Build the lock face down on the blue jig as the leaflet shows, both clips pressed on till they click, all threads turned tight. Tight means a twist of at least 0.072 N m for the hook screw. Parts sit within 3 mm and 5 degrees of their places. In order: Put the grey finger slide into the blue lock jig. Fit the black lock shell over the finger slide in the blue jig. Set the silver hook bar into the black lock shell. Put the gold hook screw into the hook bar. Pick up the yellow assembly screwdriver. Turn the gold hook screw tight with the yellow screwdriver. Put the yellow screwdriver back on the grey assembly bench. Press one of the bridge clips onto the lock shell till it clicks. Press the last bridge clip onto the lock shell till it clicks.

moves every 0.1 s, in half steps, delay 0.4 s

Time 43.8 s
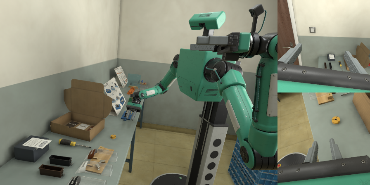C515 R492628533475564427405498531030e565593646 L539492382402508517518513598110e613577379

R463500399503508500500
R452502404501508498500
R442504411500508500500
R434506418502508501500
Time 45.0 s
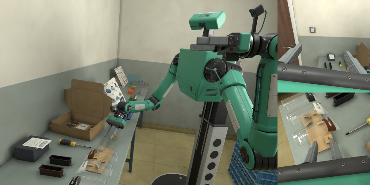C515 R462631472464567435411498546030e540608580 L538492381402508517518513598110e613577379

hold
R502500504
hold
hold
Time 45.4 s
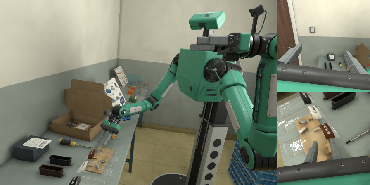C515 R456636466464567435412498547030e536605573 L539492381402508517518513598110e613577379

hold
hold
R502496504
hold
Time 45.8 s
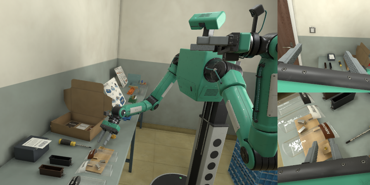C515 R456637466464567435412498547030e536605573 L539492381402508517518513598110e613577379

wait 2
R499510504501502498488
R498522503500502497500
R498526503
R500522503
R502514501
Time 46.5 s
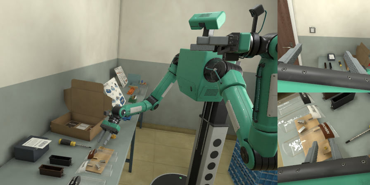C515 R456636466464567435412498547030e536605573 L539492381402508517518513598110e613577379

R503506502
hold
hold
hold
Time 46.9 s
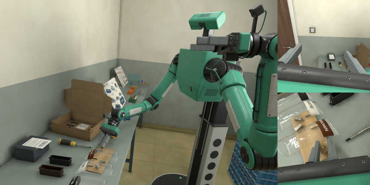C515 R455642466464567435412499548018e536605573 L538492381402508517518513598110e613577379

R502498501500500500481
hold
hold
hold
hold
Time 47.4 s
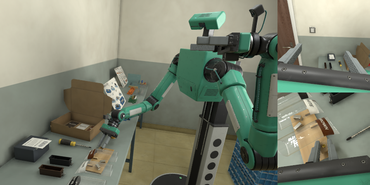C515 R455643466464567435412499548018e537605573 L539492381402508517518513598110e613577379

hold
R507480508
R515462516
R533454533500496500500e516510532
R549456547500492500500
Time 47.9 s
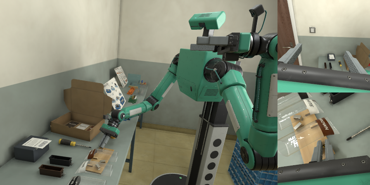C515 R455643466464567435412499548008e537605573 L539492381402508517518513598110e613577379

R563456560500488500500
R571458566500486500500
R574460571498484499500
R572462577498482499500
